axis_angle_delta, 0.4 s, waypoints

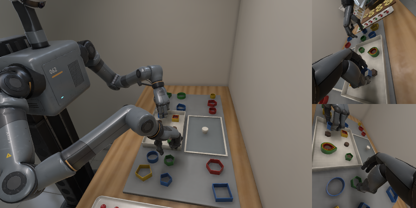R 561 -102 86, 0 0 -100, 68 74 0, 46, tips 17 16 124, 26 78 125, 6 78 124, -13 40 66. L 481 146 72, 0 1 -100, -52 86 1, 26, tips 17 -24 123, 25 -66 125, 6 -65 125, -14 -42 56. Base. Camera 671 -593 606, -23 82 -53, 97 22 -9

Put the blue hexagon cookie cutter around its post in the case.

right position: 0.2 -4.5 0.0; rotation: 0.02 0.00 -1.00 6.9; gripper: 4.6; thumb: 0.0 0.0 0.0; index: 0.0 0.0 0.0; middle: 0.0 0.0 0.0; ring: 0.0 0.0 -0.1
left position: -0.8 -1.3 -1.4; rotation: -0.33 0.17 -0.93 1.4; gripper: 1.1; thumb: 0.1 -1.1 -0.3; index: 0.0 0.6 -0.1; middle: 0.0 0.7 -0.2; ring: 0.0 0.0 0.1
base: 0.0 0.0 0.0
